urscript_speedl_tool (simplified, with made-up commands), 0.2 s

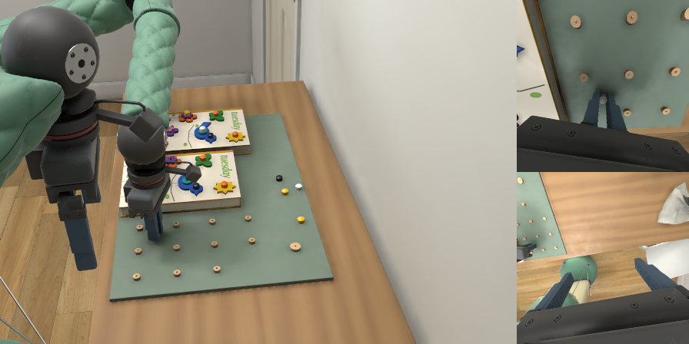R -200 433 536, 0 100 0, 18 0 -98, 110. L -211 751 907, 0 100 0, -17 0 -99, 13. Camera 775, -1 56 83, 100 1 0

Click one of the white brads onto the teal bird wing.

right: speedl(in_tool([0.000, 0.000, 0.000, 0.00, 0.00, 0.00]), a=5)
right: rq_move(0)
left: speedl(in_tool([0.000, -0.005, -0.045, 0.00, 0.00, 0.00]), a=5)
left: rq_move(254)
